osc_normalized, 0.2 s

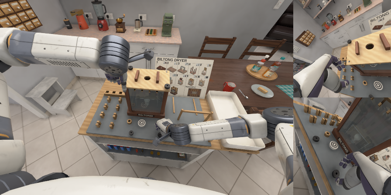R 398 -46 64, 0 0 -100, 87 50 0, 38, tips 15 20 125, 23 74 125, 6 74 125, -10 40 66, -21 39 60. L 467 152 357, 0 0 -100, -87 -50 0, 39, tips 15 -20 124, 24 -74 125, 6 -74 125, -10 -40 66, -22 -39 60. Base. Head 6 50. Camera 127 8 692, 64 7 -76, 11 -99 0

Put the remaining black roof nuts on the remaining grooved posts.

[-0.005, -0.002, -0.112, 0.000, 0.000, 0.000, 0.20, 0.000, 0.000, 0.000, 0.000, 0.000, 0.000, 0.000, 0.000, 0.000, 0.000, 0.000, 0.000, 0.000, 0.000, 0.000, 0.000, 0.000, 0.000, 0.000, 0.000, 0.000, 0.19, 0.000, 0.000, 0.000, 0.000, 0.000, 0.000, 0.000, 0.000, 0.000, 0.000, 0.000, 0.000, 0.000, 0.000, 0.000, 0.000, 0.000, 0.000, 0.000, 0.000]
